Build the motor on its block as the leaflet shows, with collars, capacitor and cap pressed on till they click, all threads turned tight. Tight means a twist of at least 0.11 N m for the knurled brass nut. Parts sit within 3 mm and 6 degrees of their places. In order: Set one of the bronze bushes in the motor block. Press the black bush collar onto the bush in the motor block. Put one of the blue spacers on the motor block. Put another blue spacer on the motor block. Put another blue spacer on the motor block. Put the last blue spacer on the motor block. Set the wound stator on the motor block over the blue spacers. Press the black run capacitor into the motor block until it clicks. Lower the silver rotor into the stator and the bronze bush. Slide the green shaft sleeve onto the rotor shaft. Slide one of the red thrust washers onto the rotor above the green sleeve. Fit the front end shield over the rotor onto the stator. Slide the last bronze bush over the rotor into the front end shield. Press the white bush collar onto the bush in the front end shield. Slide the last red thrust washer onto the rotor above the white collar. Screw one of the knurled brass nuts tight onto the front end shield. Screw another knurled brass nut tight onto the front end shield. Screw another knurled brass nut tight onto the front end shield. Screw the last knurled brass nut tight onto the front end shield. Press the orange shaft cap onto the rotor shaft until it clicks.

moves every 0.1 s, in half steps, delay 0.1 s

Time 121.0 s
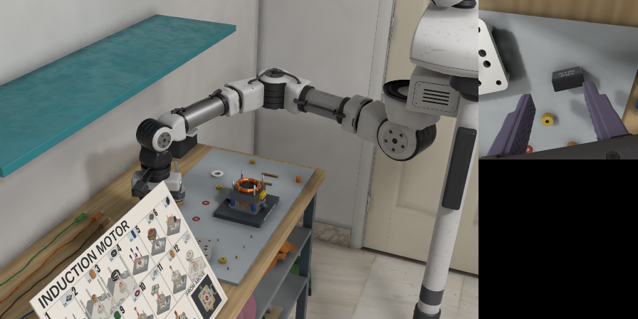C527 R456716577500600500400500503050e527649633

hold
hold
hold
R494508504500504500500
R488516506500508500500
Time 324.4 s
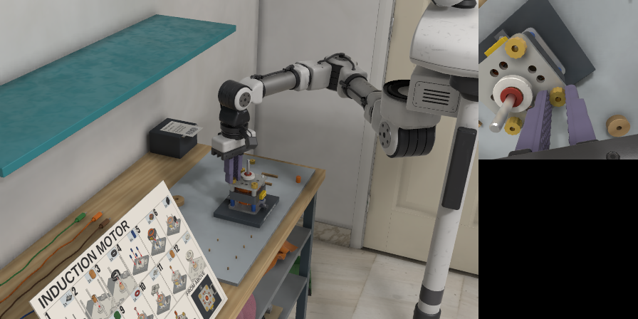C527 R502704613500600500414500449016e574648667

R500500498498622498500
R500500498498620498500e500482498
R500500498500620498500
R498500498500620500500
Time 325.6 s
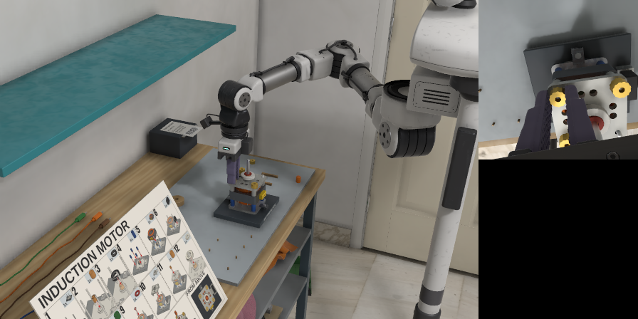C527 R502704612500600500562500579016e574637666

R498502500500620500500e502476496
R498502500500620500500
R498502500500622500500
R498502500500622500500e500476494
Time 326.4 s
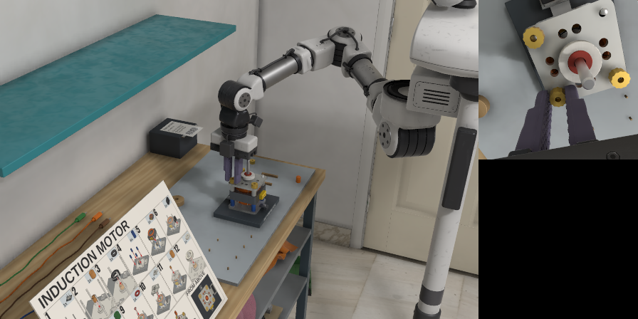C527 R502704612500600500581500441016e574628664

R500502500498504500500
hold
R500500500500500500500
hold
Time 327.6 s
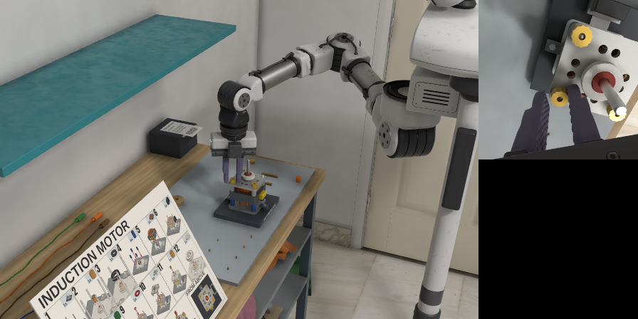C527 R502704612500600500594500533021e574634665

R500500500500384500500
R500500500502384500500e498518504
R500500500502384502500
R500500500500382500500e498516502
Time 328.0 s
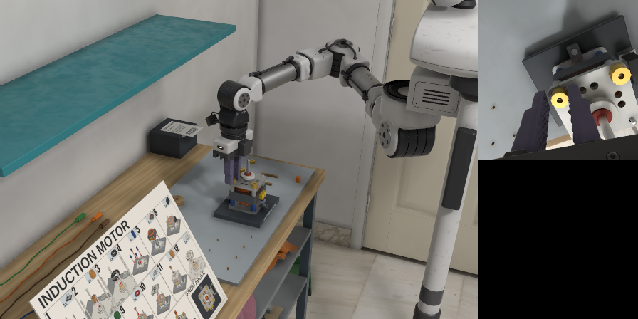C527 R502704612500600500537500593021e574639666

R500500500500384500500
R500500500500384500500e502514504
R500500500500384502500
R500500500500384502500e500516502
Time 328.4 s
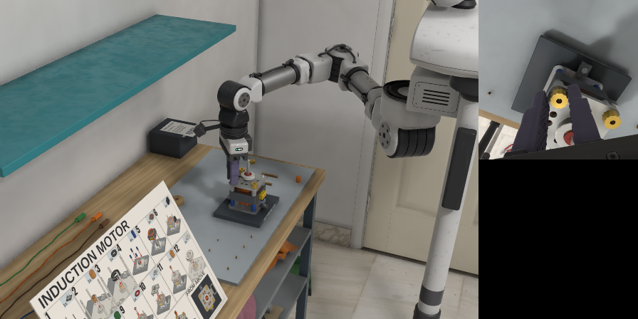C527 R502704612500600499445500584021e574642667

R500500500502384500500
R500500500502384500500e496510500
R500500500500384502500
R500500500500384502500e500508500
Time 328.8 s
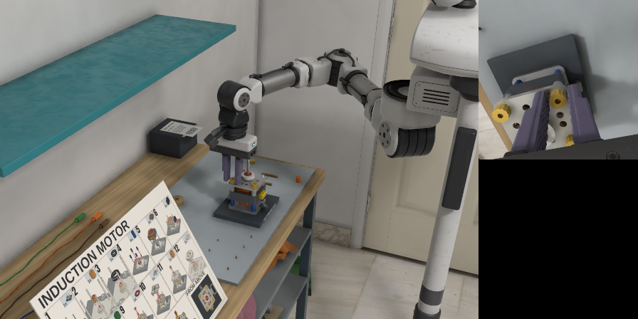C527 R502704612500600500403500524021e574646667

R500500500500384500500
R500500500502384500500e500510502
R500500500500384502500
R500500500500384502500e500508500
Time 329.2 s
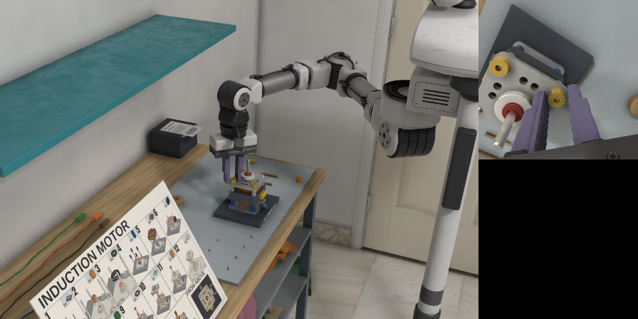C527 R502704612500600500418500443021e573648667

R500500500502384500500
R500500500502384500500e498504500
R500500500500384502500
R500500502500390502486e504510502
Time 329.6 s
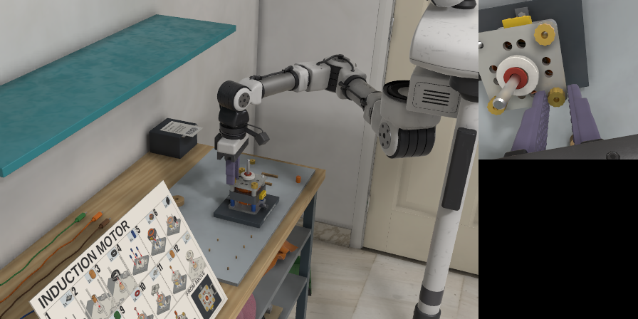C527 R502704612500600500489500401021e573650667

R502500502500430500500
R502500500500474500500
hold
R500500500
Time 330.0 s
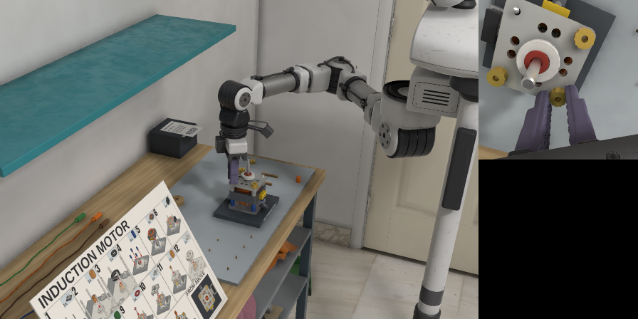C527 R502704612500600500520500402016e574651667

hold
R500500500500508500500
R500500500500546498500
R500500500500588498500e500488500
R500500500500610500500
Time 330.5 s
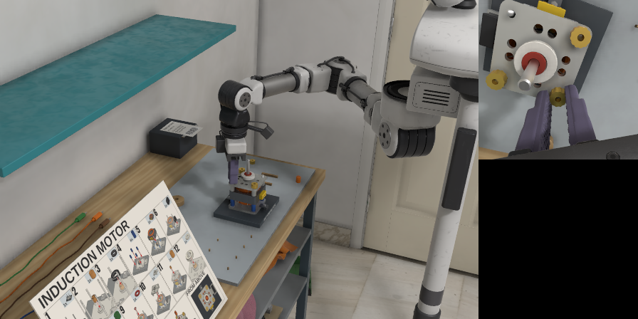C527 R502704612500600500497500400016e573650667

R500500500500612500500
R500500500500612500500e498490498
R500500498498614500500
R500500498498614500500e500484498
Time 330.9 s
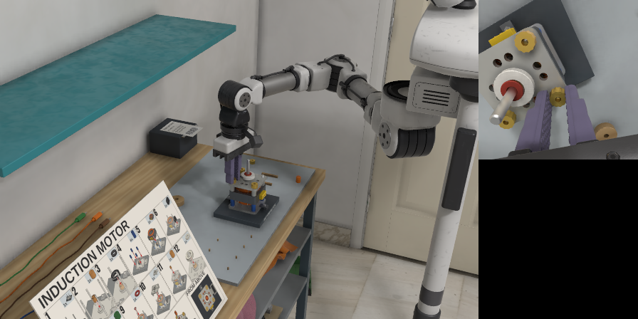C527 R502704612500600500425500434016e574648667

R500500498498614498500
R500500498498614498500
R500500498500614498500e500488500
R500500498500612500500
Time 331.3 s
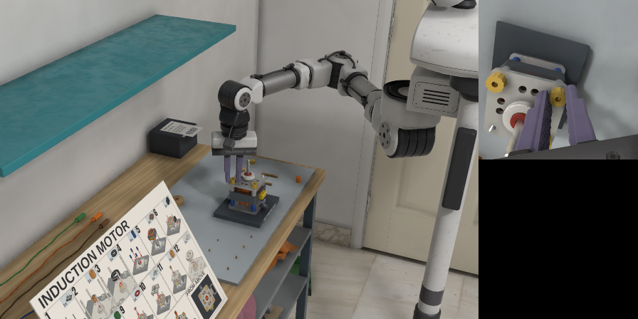C527 R502704612500600500401500512016e574646667

R498500498500612500500e502484500
R498500498498614500500
R498502498498614500500e500486498
R498502498498614500500
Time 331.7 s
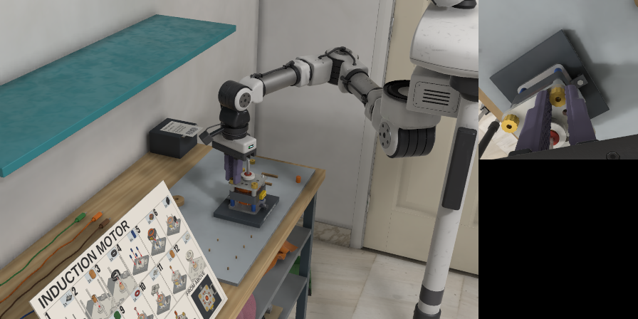C527 R502704612500600500442500581016e574642667

R498502498498614500500e498484496
R498502498498614500500
R498502498498612500500e502482498
R498502500498612500500
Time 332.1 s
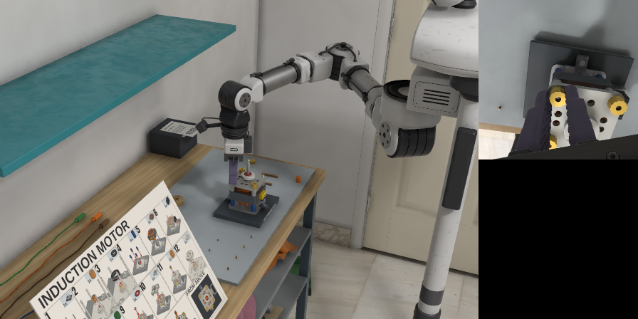C527 R502704612500600501521499598016e574639666

R498502500498614500500e500482496
R498502500498614500500
R498502500498614500500e502480496
R498502500498614500500
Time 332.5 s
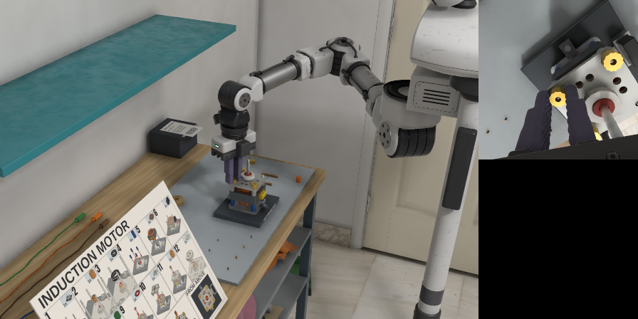C527 R502704612500600500586500551016e574635665

R498502500500610500500
R500502500500590500500e502480496
R500502498500566500500
R500500500500538500500
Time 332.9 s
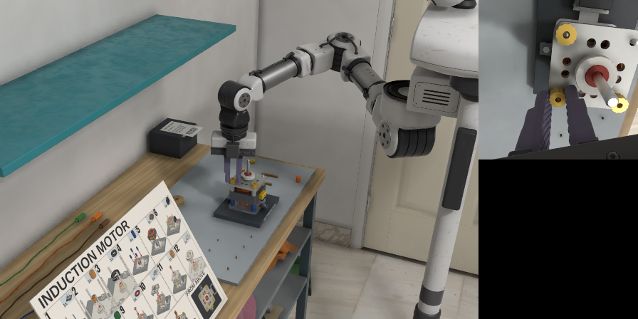C527 R502704612500600500598500482016e574631665

hold
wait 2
R500500500500500500510
R500500500500500500505
hold
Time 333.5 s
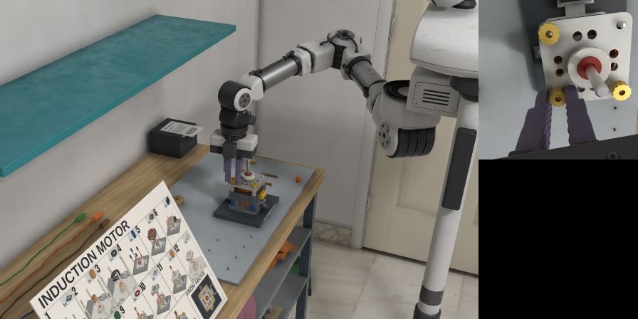C527 R502704612500600500596500472016e574631665

hold
hold
hold
R500488500
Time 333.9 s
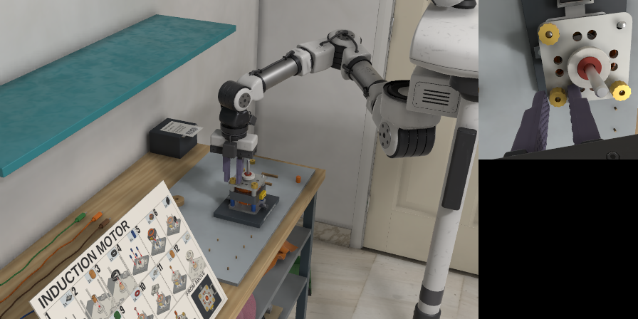C527 R502704612500600500596500472021e574631665

R500466500
R500440500
R500420500e510460490
R502424506500496500510
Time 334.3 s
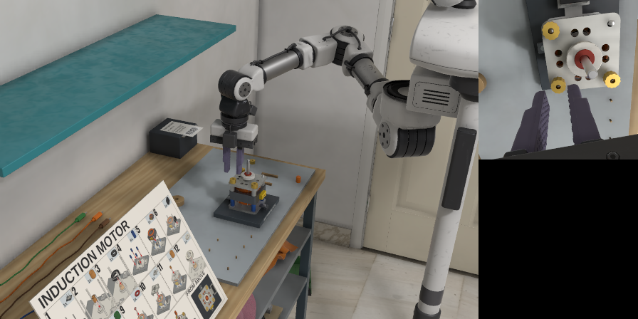C527 R502692612500600500596500472021e576626663

R504444518500488500500
R506474540500474498500
R510500562500456498500
R516520584500442500500e552538524
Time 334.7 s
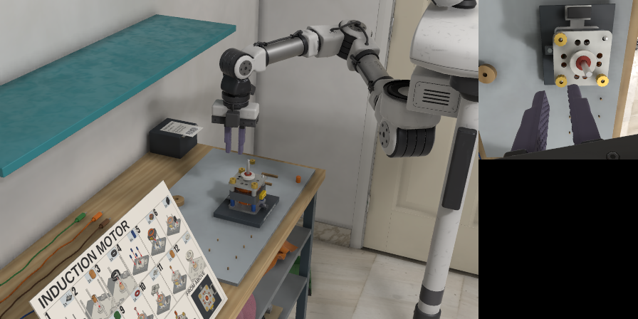C527 R504685620500600500600500490031e582626665

R520536602500430502500e562546524
R522546610500424500500e560552522
R522554612502422500500e554556518
R522558612502422500500e552554514
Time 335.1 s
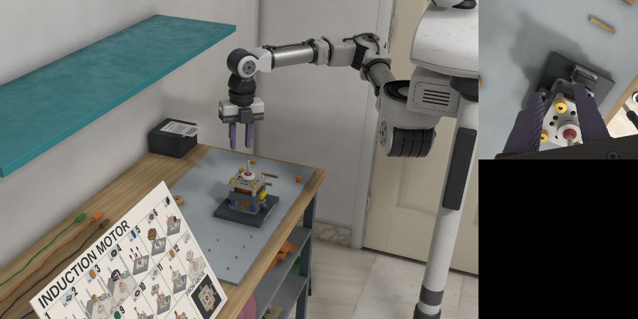C527 R508694643500600500591500542031e594637670

R522562612502422500500e546552510
R522562612502420502500e542544506
R520562612502420502500e534544504
R520560606502426500500e528536502
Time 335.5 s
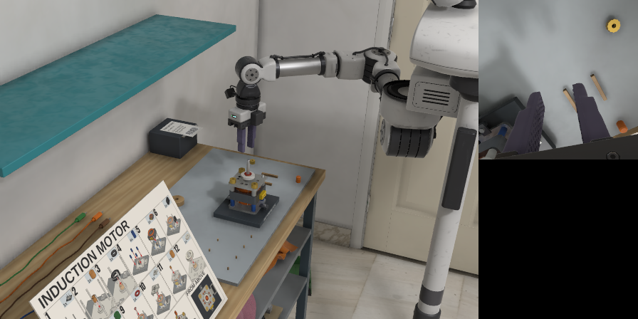C527 R514709669500600500547500588031e603647671

R518558596502434500500e516534502
R514550574502448500500e510530502
R508542548502464500500e504522500
R502532526500480500500e498516500
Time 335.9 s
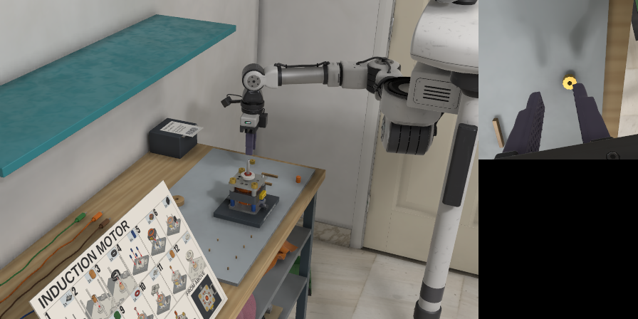C527 R517719683500600500517500599031e606654671

R500514510500492500500
R500504500
hold
hold
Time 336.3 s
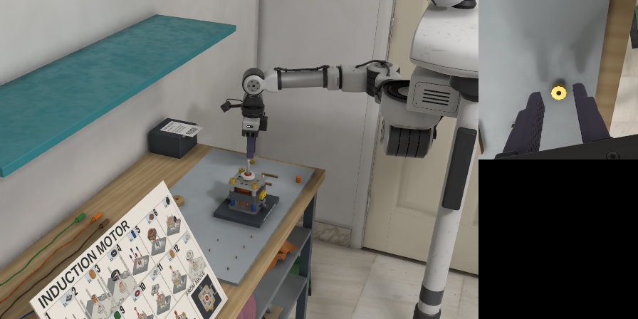C527 R517721684500600500513500599031e606654671

R504508498
R510516498
R508524498
R504526500
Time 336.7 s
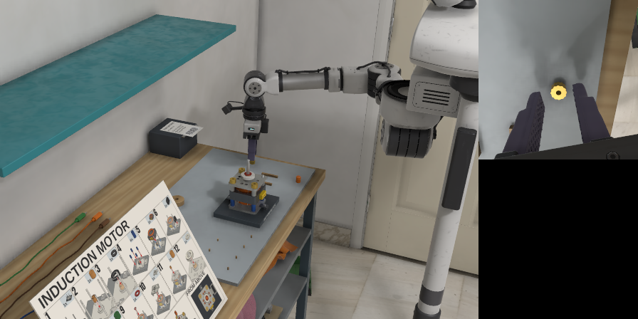C527 R518724684500600500514500599031e607656671

R500520500
R500512500
R500506500
hold
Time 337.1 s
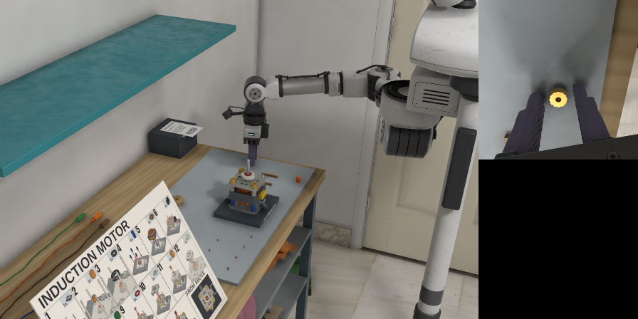C527 R518727684500600500514500599031e607658671

hold
R500500500500500500478
hold
hold
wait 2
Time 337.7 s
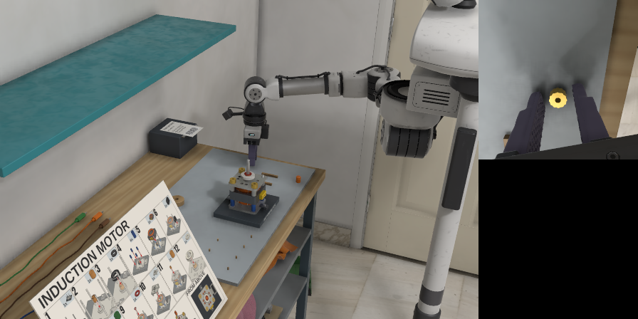C527 R518727684500600500514500599016e607658671

hold
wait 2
R500490500
R500478498500498500500
R502468490500492500500
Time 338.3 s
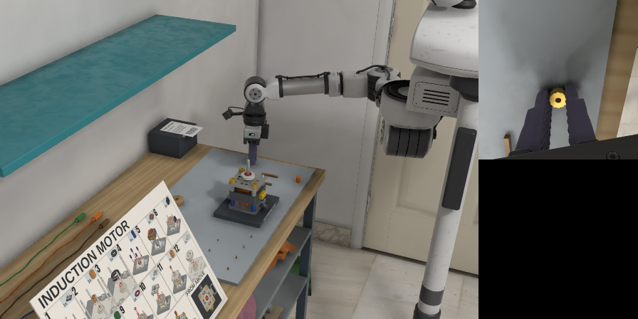C527 R518726684500600500513500599016e607657671

R502464476500482500500e508476500
R502460454500464500500e510472500
R504456432500446500500
R506454412500432500500
